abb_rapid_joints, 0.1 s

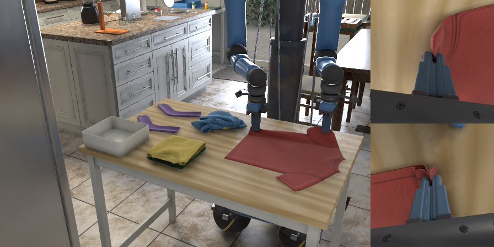R joints -35 6 89 2 -97 -51, 387 11 815, -6 0 -100, -100 7 6, 4. L joints 14 -12 112 -1 -102 -108, 350 285 845, -2 1 -100, 100 -7 -2, 4. Torso joints 746. Base. Camera 1814 457 1505, -80 -44 -41, -47 88 -3
T_ROB_R: MoveAbsJ [-35.2,5.6,88.5,2.0,-96.7,-50.8], vmax, fine, tool0;
T_ROB_R: g_MoveTo 3.7;
T_ROB_L: MoveAbsJ [13.9,-11.5,112.0,-0.6,-101.6,-107.8], vmax, fine, tool0;
T_ROB_L: g_MoveTo 3.7;
Set_torso [745.6];
Set_base [0.0,0.0,0.0];

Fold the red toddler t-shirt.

T_ROB_R: MoveAbsJ [-34.0,6.9,87.3,3.5,-98.4,-51.8], vmax, fine, tool0;
T_ROB_R: g_MoveTo 0.0;
T_ROB_L: MoveAbsJ [13.1,-8.5,110.7,-0.7,-104.7,-107.0], vmax, fine, tool0;
T_ROB_L: g_MoveTo 0.0;
